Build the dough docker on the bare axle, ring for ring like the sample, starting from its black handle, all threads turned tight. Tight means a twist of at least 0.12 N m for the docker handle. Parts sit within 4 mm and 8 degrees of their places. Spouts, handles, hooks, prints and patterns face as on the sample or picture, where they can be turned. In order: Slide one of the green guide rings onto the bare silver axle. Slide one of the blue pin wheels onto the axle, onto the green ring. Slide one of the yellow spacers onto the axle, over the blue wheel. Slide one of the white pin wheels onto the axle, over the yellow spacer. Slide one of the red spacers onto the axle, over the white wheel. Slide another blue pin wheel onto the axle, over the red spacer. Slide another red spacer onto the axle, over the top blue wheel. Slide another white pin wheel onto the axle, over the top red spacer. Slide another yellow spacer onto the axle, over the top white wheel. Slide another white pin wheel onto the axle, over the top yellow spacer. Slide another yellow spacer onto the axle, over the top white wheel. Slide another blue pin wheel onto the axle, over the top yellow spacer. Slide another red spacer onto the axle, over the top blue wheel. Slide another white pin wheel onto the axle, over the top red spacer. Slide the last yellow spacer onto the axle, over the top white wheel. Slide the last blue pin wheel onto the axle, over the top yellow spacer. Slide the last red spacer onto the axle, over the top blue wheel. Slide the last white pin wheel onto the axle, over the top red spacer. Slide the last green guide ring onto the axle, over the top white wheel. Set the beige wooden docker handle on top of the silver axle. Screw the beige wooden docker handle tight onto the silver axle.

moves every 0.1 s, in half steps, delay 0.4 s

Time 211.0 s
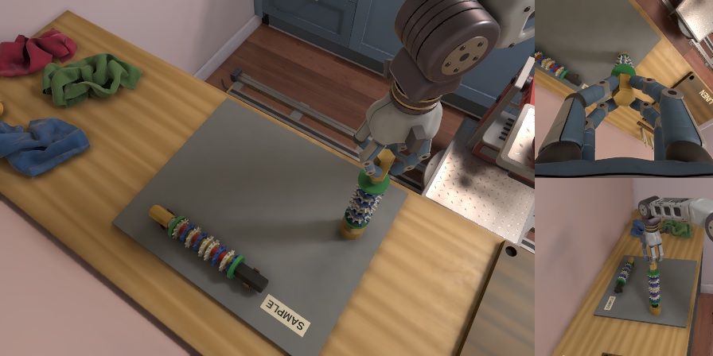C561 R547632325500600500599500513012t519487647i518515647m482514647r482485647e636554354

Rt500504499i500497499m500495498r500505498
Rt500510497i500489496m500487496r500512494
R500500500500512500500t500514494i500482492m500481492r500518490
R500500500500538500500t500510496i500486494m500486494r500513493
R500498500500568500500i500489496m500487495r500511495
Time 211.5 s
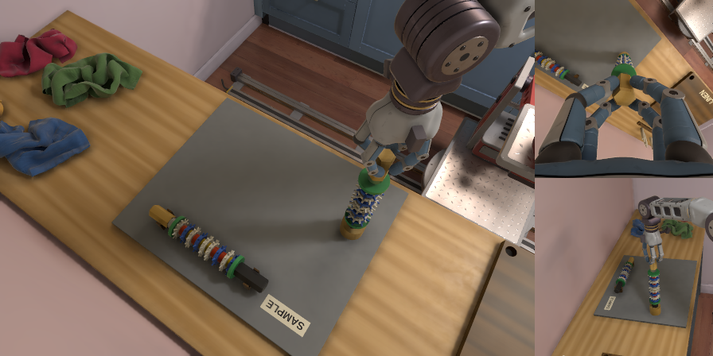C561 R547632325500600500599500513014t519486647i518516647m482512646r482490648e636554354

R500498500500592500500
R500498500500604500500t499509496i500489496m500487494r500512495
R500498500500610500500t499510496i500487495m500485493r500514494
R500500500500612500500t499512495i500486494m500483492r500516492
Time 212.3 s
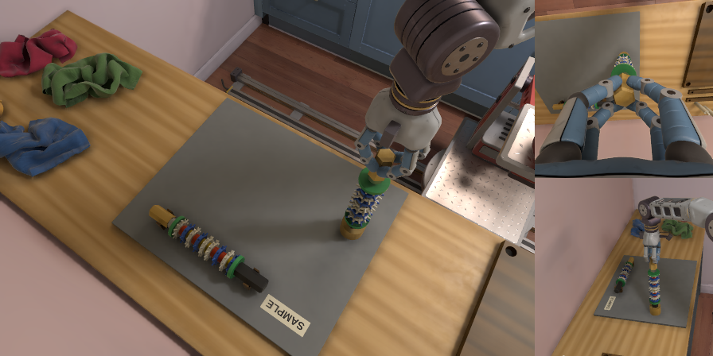C561 R547632325500600500566500424004t519491646i518512645m482507646r482494646e636554354

R500498500500610500500
R500498500498610500500
R500498500498610500500
R502498500500610500500
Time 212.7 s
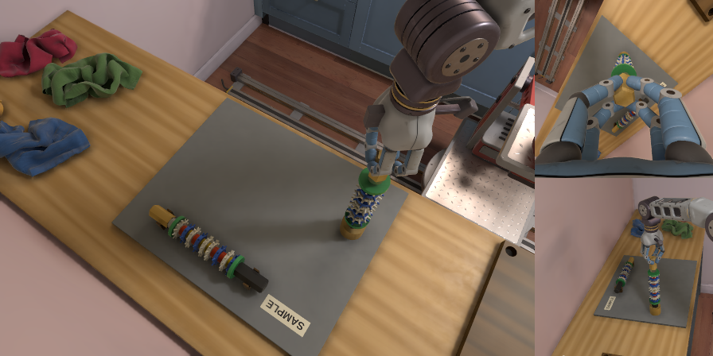C561 R547632325500600500498500400003t519492646i518511645m482507646r482495645e636554354

R500500500500612500500
R500498500500612500500
R500498500500610500500m501481490
R500500500500610502500
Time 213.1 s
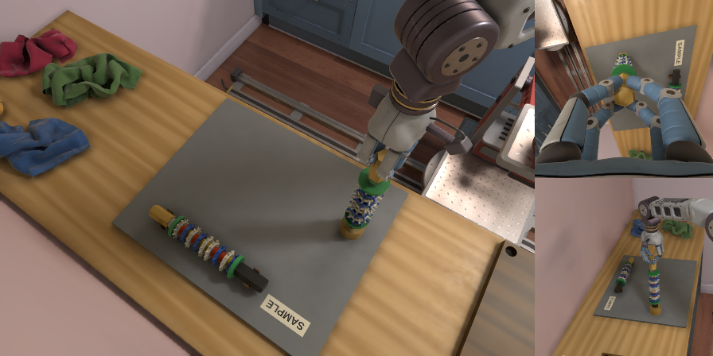C561 R546632325500600500425500434003t519492646i518511645m482507646r482495645e636554354

R500498500498612501500
R500498500498612500500
R500498500500610500500
R500498500500610500500
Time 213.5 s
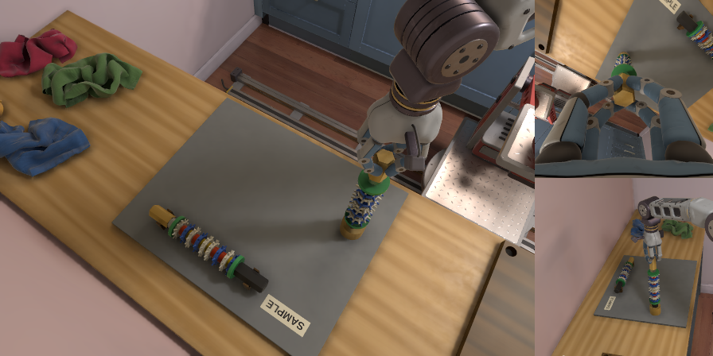C561 R547632325500600501401500511003t519492646i518511645m482507646r482495645e636554354

R500498500500610502500
R500498500500612502500
R500498500498612500500i501486494m501481490r501515493
R500498500498610500500
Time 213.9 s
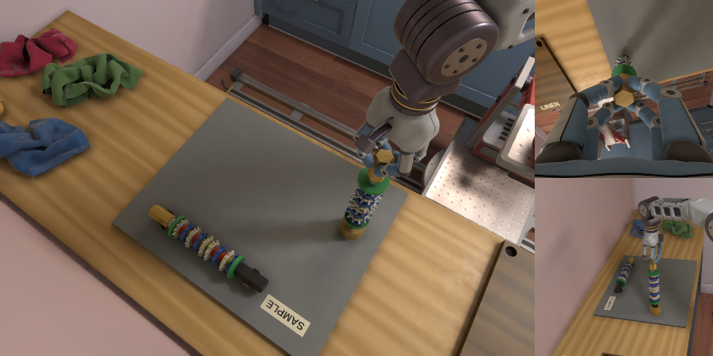C561 R547632325500600500442500581003t519492645i518511645m482507646r482495645e636554354

R500500500500610500500
R500500500500602500500
R500498500500586500500
R500498500500560500500
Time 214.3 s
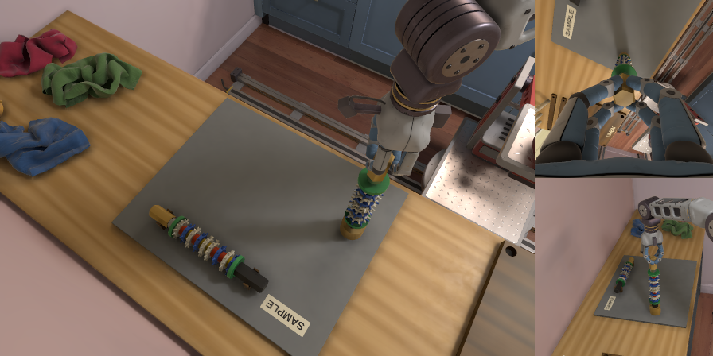C561 R547633325500600500521500598003t519492645i518511645m482507646r482495645e636554354

R500498500500528500500t498509496i501489496m501484492r501512495
Rt498507496i501492497m501486493r501509496
Ri501492497m501486493r501509496
Rt499508496i501492497m501486493r501510496
